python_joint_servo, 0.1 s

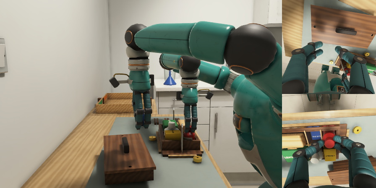R joints 135 41 -74 115 110 -88 14, 356 30 923, 0 1 -100, 0 100 1, 24, tips 0 -22 145, 12 19 146, -12 19 146. L joints 146 73 -96 92 -63 95 -27, 529 216 1001, 0 -1 -100, 25 -97 0, 32, tips 0 25 145, 12 -24 147, -12 -24 147. Torso joints 344. Base. Camera 512 904 1197, 2 -99 -17, -100 -1 -2
right.servo_j([2.359, 0.722, -1.300, 2.006, 1.915, -1.536, 0.240])
right.gripper.move(0.024)
right.move_thumb(0.000, -0.022, 0.145)
right.move_index(0.012, 0.019, 0.146)
right.move_middle(-0.012, 0.019, 0.146)
left.servo_j([2.542, 1.273, -1.668, 1.612, -1.106, 1.651, -0.467])
left.gripper.move(0.032)
left.move_thumb(0.000, 0.025, 0.145)
left.move_index(0.012, -0.024, 0.147)
left.move_middle(-0.012, -0.024, 0.147)
torso.move(0.344)
base.move(0.000, 0.000, 0.000)

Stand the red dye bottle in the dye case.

right.servo_j([2.384, 0.730, -1.273, 1.984, 1.952, -1.567, 0.227])
right.gripper.move(0.036)
right.move_thumb(0.000, -0.027, 0.145)
right.move_index(0.012, 0.025, 0.146)
right.move_middle(-0.012, 0.026, 0.146)
left.gripper.move(0.031)
left.move_thumb(0.000, 0.024, 0.145)
left.move_index(0.012, -0.025, 0.147)
left.move_middle(-0.012, -0.023, 0.147)
